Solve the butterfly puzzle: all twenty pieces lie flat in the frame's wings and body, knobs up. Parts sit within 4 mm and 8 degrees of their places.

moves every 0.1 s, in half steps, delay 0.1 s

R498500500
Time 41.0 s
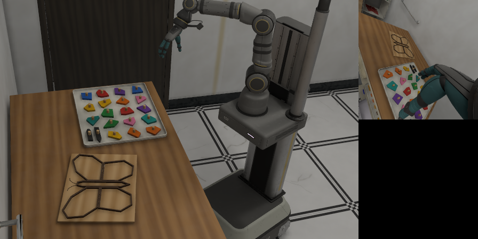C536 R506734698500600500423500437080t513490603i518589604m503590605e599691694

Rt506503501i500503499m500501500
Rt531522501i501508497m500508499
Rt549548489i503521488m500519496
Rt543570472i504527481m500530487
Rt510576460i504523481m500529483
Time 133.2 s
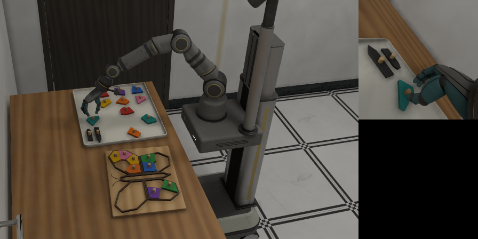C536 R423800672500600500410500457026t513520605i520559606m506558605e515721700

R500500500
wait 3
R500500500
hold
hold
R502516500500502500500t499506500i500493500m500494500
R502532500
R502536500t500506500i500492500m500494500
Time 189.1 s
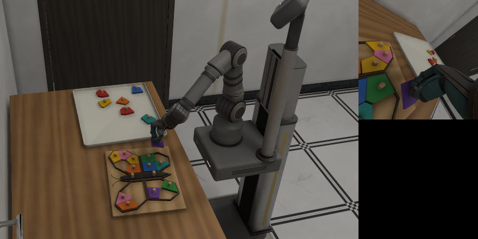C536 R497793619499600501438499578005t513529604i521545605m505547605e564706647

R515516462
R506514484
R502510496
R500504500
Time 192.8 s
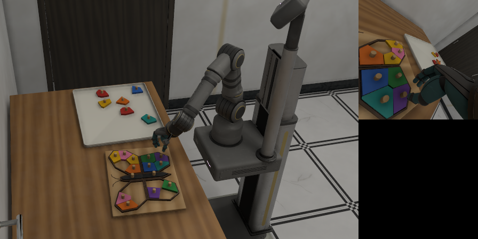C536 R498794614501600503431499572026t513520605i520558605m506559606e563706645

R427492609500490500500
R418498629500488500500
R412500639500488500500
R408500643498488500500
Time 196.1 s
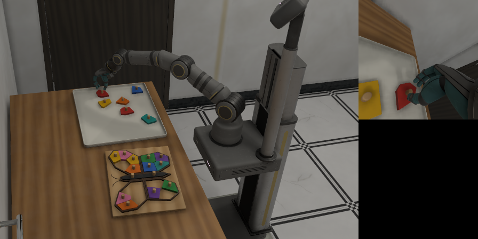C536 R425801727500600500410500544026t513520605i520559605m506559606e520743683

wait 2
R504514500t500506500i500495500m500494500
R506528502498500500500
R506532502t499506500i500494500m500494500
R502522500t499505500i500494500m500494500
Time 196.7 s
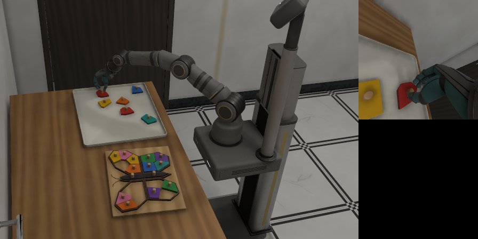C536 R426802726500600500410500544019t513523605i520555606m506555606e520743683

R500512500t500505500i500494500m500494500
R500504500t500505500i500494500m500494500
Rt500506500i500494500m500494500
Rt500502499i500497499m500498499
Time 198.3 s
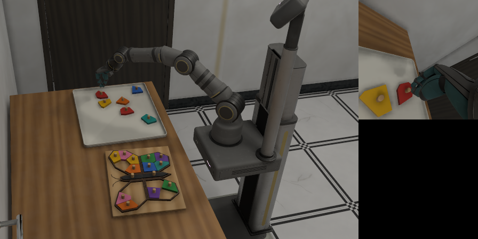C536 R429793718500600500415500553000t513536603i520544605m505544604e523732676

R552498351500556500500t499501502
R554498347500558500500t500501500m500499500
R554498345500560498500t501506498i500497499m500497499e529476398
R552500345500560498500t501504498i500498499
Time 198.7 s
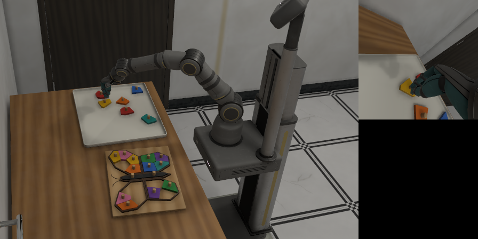C536 R437793695499600499435500576000t512534605i520542605m505543606e528722655

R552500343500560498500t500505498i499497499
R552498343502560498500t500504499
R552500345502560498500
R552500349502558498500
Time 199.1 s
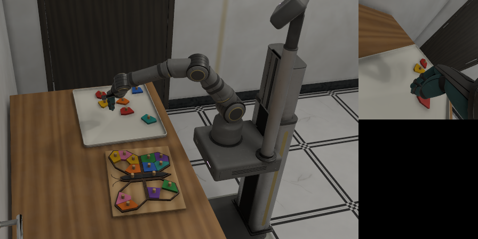C536 R447793666499600499468500595000t513535604i520542605m505542605e533720638

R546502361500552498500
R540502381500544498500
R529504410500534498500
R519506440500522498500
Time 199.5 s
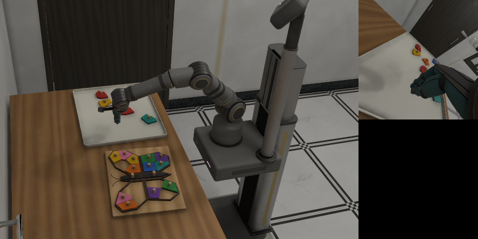C536 R454793645499600500497500600000t513535605i520542605m505542605e533724630

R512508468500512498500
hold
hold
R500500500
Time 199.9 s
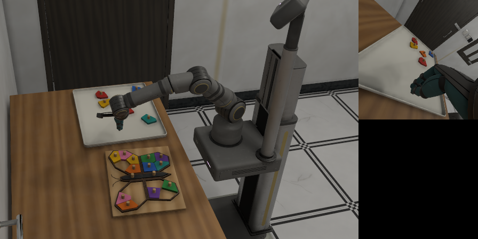C536 R456794639499600501504499600000t513535605i520542605m505542605e532725628

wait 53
R496496510498498500500t500503499i500499500m500499499
R492492522498492500500t500498500i501504501m500504500
R483492546500484500500t500490500i502511500m500512500
R475494572500472500500t500486500i500514500m500515500
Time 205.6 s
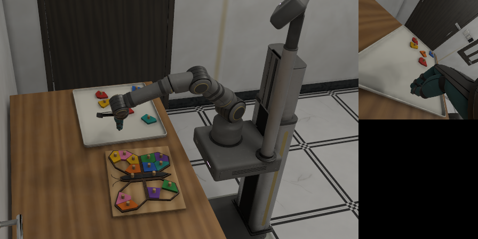C536 R456793640499600500502500600000t513534605i520543606m505544605e532724630

R461496605500460500500i500514499m500513500
R454498631500450500500t500492500
R448500649500444500500
R446500655500440500500
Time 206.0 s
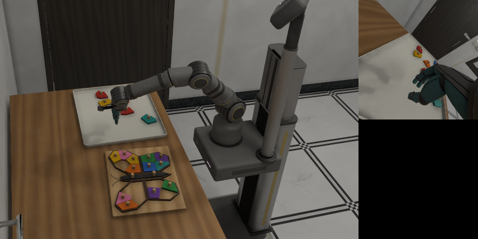C536 R449793657500600500480500598024t513521605i520558605m505558605e532721637

R444500659500438500500
R444500659500438502500
R444500661500438502500
R444500661500438502500
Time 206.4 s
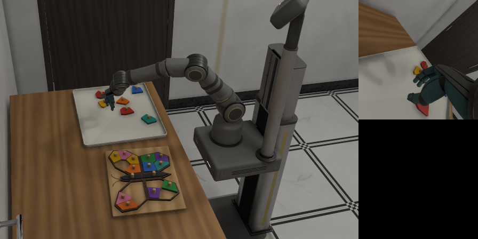C536 R440793683501600499447501585026t513520605i520559605m505559605e529721650

R444500659500438502500
R444500655500440502500
R450500641500446502500
R458498623500454504500
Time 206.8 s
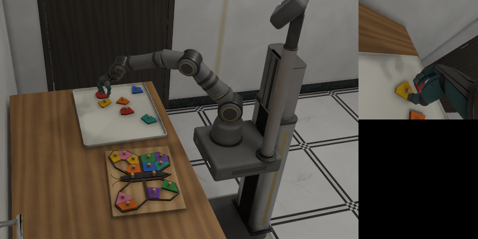C536 R431793708502600500421501562026t513520605i520559605m505559605e523729670

R469498590498466504500
R479498560498478504500
R488500532500488502500
hold
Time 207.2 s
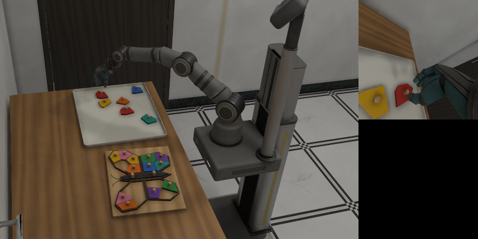C536 R426793722501600500412501547026t513520605i521559605m505559605e521738680

hold
hold
hold
R500504498
R498512496
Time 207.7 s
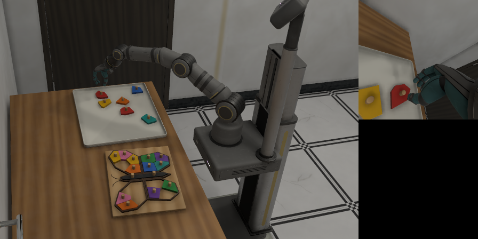C536 R426793724500600500411500545026t513520605i520559605m505559605e521740681

R498526496
R500536496500498500500
R500536498
R500528498
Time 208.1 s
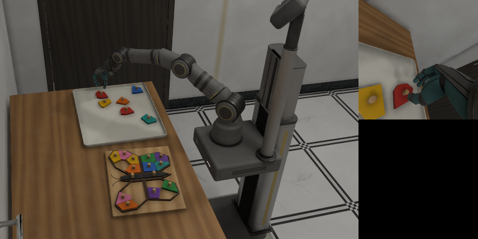C536 R426798724500600500410500544026t513520605i520559605m505559605e520740681

hold
R500506500
hold
hold
hold
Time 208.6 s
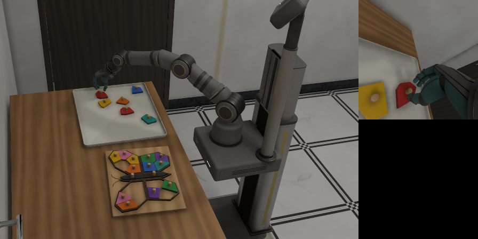C536 R425800724500600500410500544026t513520605i520559605m505559605e520741681

R500516500t500505500i499497500m500497500
R500530500498502500500t500507500i499495500m500495500
R500534500i500495500m500495500
R500524500t500506500i500495500m500495500
Rt500505500i500495500m500495500
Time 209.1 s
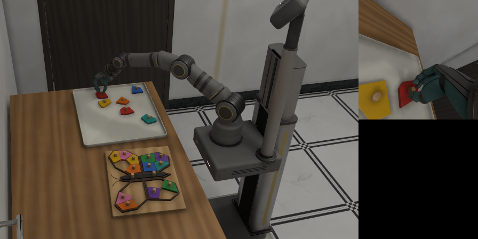C536 R425805724500600499411500545015t513526605i520554605m505554605e519742682

Rt500505500i500495500m500495500
Rt500505500i500494500m500495500
Rt500502500i500494500m500495500
Rt500504498i500498499m500499499
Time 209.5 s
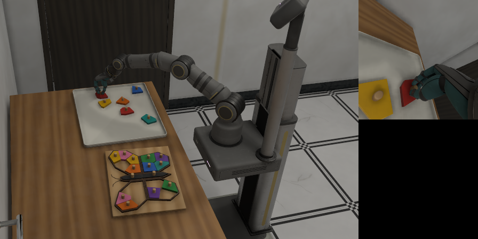C536 R426805724500600499411500545006t513530605i520549606m505549606e519742682

Rt501509497i499498498m500498498
R500494500
R500482498i499496499m500496499
R500460496i499495499
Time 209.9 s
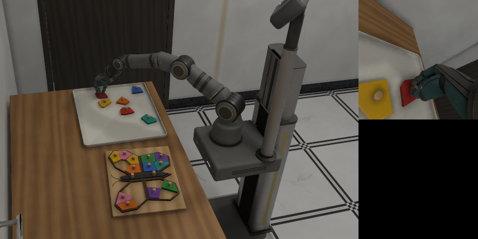C536 R426806724500600499411500545005t513531604i520549605m506549605e519742682

R502440494502502500500
R506432478502508500500
R515442456500516500500
R527462422500528500500
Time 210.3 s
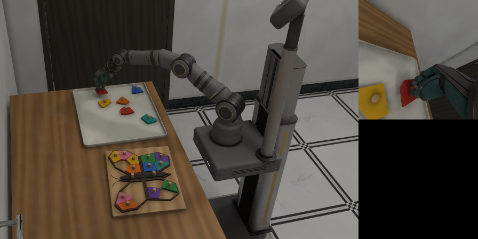C536 R426796722500600500412500547005t513531605i520549606m506549606e521737678

R541482389500540500500
R550494361500552500500e530424380
R558498345500560500500e534438372
R560498337500564500500
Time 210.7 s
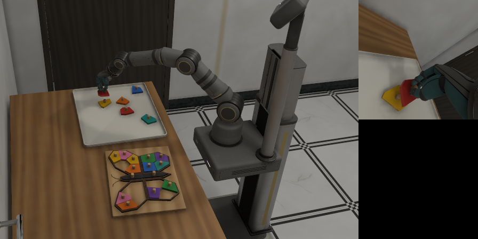C536 R432793704499600499424500565005t513531605i520549606m506549606e526724661

R562498333502564498500
R560500333502564498500
R562500333502564498500
R560500333502564498500
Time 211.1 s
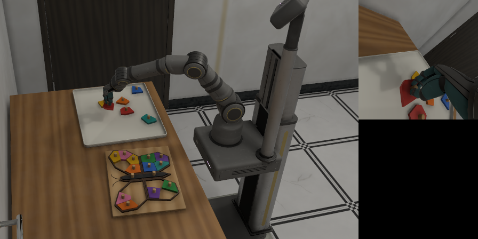C536 R443793677499600500453500588005t513531605i520549606m506549606e532720643

R560500333500564498500
R554502345500560498500
R548502365500552498500
R539504397500540498500
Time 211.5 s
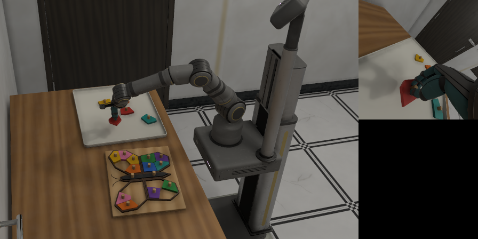C536 R451793653499600500482500598005t513531605i520549606m506549606e533721634

R525506432500526498500
R513508462500514498500
R506506482500506498500
hold
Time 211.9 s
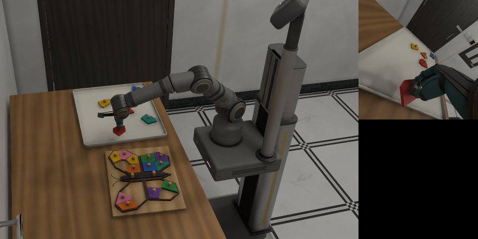C536 R456794639499600501501499600005t513531605i520549606m506549606e533725628

hold
Rm499495498
hold
hold
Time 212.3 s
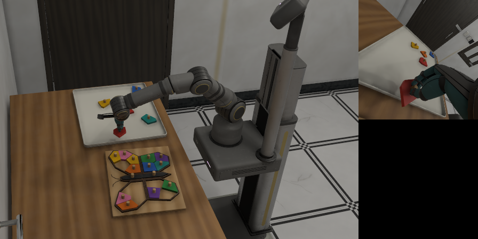C536 R457794638500600501501499600005t513531605i520549606m506548606e533725628

hold
R500500502
R498500504
hold
hold
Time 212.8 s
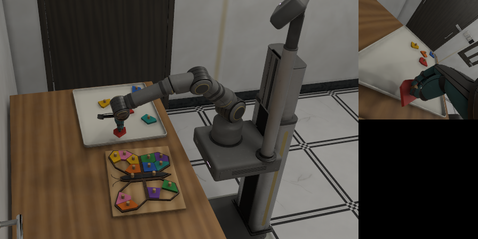C536 R457794639500600501501499600004t513531605i520549606m505548606e532725628

hold
hold
B500503500
B500510500
B500521500
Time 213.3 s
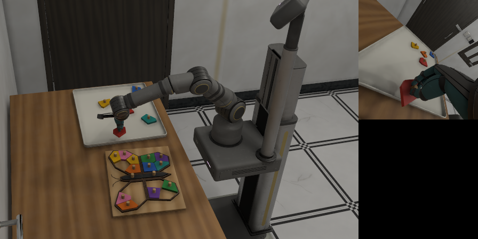C536 R456794639500600500501500600004t513531605i520549606m505548606e532725627

B500532500
B500543500
B500552500
B500561500
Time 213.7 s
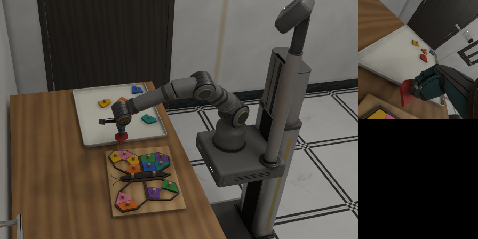C536 R460794625500600500501500600004t513531605i520549606m505548606e537725611

B500567500
B500571500
B500573500
B500573500
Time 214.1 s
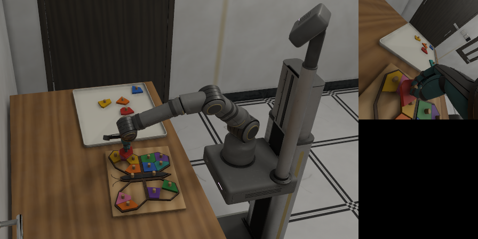C536 R467794603500600500501500600004t513531605i520549606m505548606e543725592

B500572500
B500568500
B500563500
B500555501
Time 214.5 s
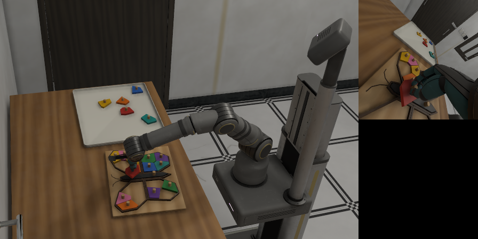C536 R476794575500600501501499600004t513531605i520549606m505548606e551725565

B500546501
B500536500
B500526500
B500514500
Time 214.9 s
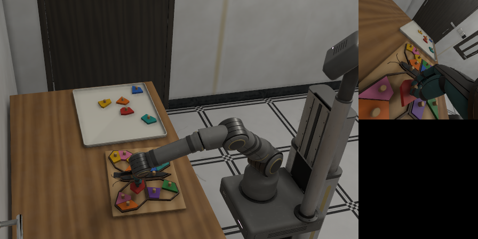C536 R482794556500600501501499600004t513531605i520549606m505548606e558725544

hold
hold
Rt500507498i499494498m500497498
hold
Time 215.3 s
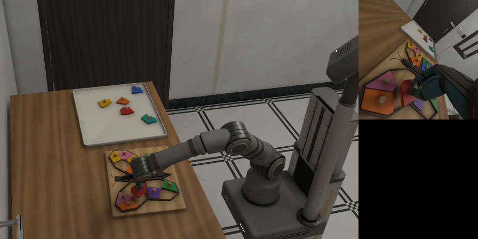C536 R482794554500600500501500600004t513531605i520549606m505548606e558725543

hold
hold
R500518498504502498500
R500534494508504498500
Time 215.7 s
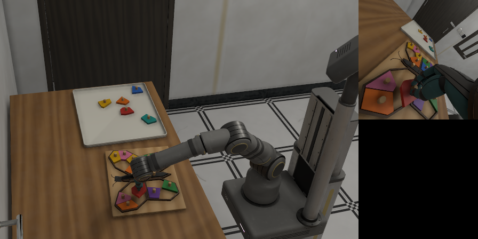C536 R482794553500600501501499600004t513531605i521548606m505548605e558725543

R500544492510504498500
R500540496
R500530500
R500522502
